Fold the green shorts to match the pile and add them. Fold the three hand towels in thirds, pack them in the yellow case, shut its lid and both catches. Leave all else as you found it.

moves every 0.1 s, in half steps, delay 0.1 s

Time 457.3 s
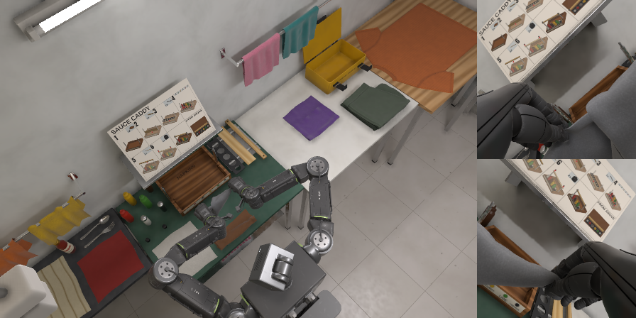C561 R458880416476593528440463570000t514538605i520547607m504541607r490538602l477539592e553843417 L425880388476593528560537429000t512467606i518457606m503459607r490461602l477460592e407815306

hold
hold
hold
hold
hold
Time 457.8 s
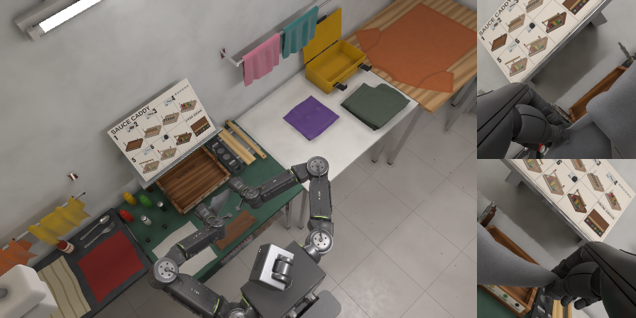C561 R458880416476593528440463570000t514538605i520547607m504541607r490538602l477539592e553843417 L425880388476593528560537429000t512467606i518457606m503459607r490461602l477460592e407815306

hold
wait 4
R493496506513500511500 L496500505505500504500
R488494515524500520500 L490500513507500505500
R484492519534500529500 L486500518510500508500
R482492523537500532500 L483498521510500508500
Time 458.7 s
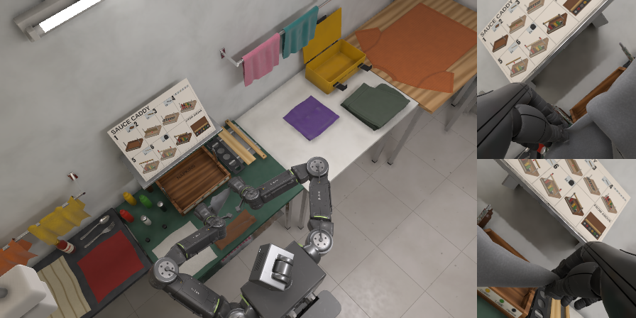C561 R456879418470588536442453567000t514538605i520547607m504541607r490538602l477539592e553845417 L424880390474592530559540430000t512467606i518457606m503459607r490461602l477460592e407816307

R480492522539500533500 L484498519510500508500
R480492522539500533500e492536499 L484500519510500508500
R480492522539500533500e487532499 L484500519510500508500
R481492520539500533500 L484500519510500508500
R484494517539500533500 L487500516509500506500
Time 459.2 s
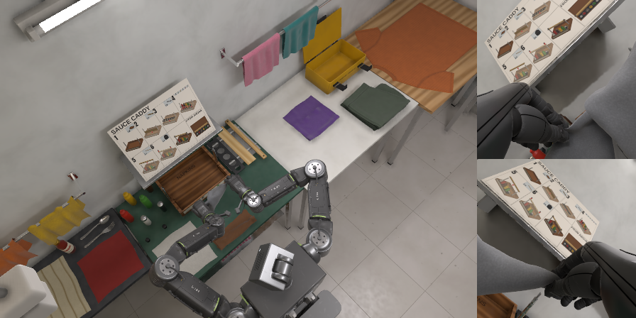C561 R452877424452567557457426551000t514538605i520547607m504541607r490538602l477539592e552852417 L420880395469588536557548433000t512467606i518457606m503459607r490461602l477460592e407818309

R487492510537500532500e493556495 L489498513507500505500
R491492505537500532500e497564492 L492498510507500505500
R494492504535500531500e494566489 L493500508
R495492507536500529500e493564486 L492498510505500504500
R493494506536500529500e491562486 L492498510505500504500
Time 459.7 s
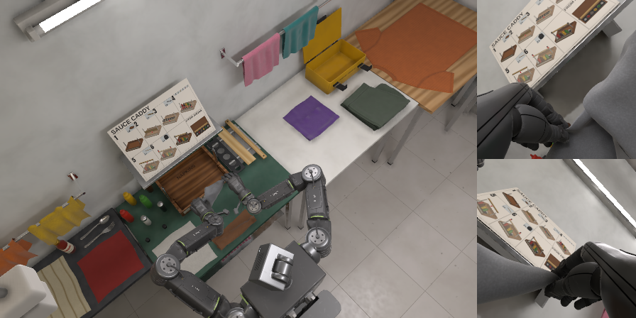C561 R449875427440538570475408529000t514538605i520547607m504541607r490538602l477539592e551864415 L418880398466585540555552435000t512467606i518457606m503459607r490461602l477460592e407820310

R493494506536500529500e487560484 L492498510507500505500
R493494506535500531500e483558483 L493500508
R493492506535500531500e480556481 L493500508505500504500
R493492506535500531500e476554480 L493500508505500504500
R493492506536500529500e472552478 L492500510505500504500
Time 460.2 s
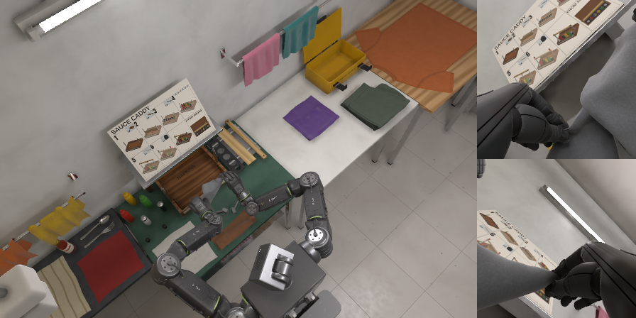C561 R447872429435507576496400505000t514538605i520547607m504541607r490538602l477539592e548876411 L416880400463583543554556437000t512467606i518457606m503459607r490461602l477460592e407821311

R493494506535500527500e469546479 L493500508505500504500
R494496504524500520500e476532484
L497498501
hold
hold
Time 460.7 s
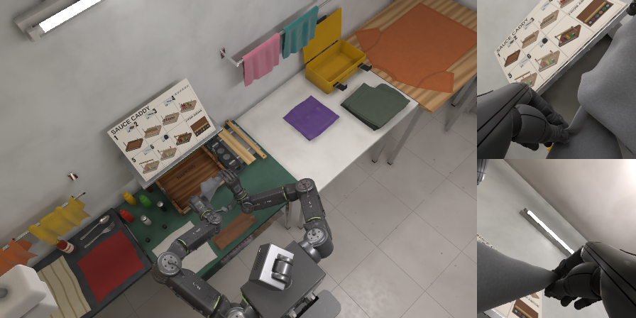C561 R446871430436483575511401488000t514538605i520547607m504541607r490538602l477539592e544882409 L415880402462581544553559438000t512467606i518457606m503459607r490461602l477460592e407822312

hold
hold
hold
hold
hold
